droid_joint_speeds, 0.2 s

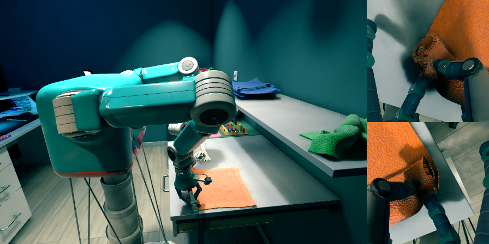R joints 98 33 -125 126 57 -49 -71, 310 -146 780, 12 0 -99, -95 -27 -12, 6, tips 0 -20 122, 75 0 122, 0 0 122, -85 0 117. L joints 107 16 -126 117 -113 41 115, 313 70 779, 13 0 -99, 95 -27 13, 5, tips 0 17 122, 75 0 122, 0 -2 120, -75 0 122. Torso joints 434. Base. Camera 276 -725 1298, 4 94 -33, 100 -5 -3

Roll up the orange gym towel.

[0.22, 0.05, -0.08, -0.29, 1.08, 0.49, -0.96, 1.00, 0.000, 0.000, 0.000, 0.000, 0.000, 0.000, 0.000, 0.000, 0.000, 0.000, 0.000, 0.000, 0.07, 0.13, 0.00, -0.28, 1.12, -0.33, -1.16, 1.00, 0.000, 0.000, 0.000, 0.000, 0.000, 0.000, 0.000, 0.000, 0.000, 0.000, 0.000, 0.000, -0.001, 0.000, 0.000, 0.00]
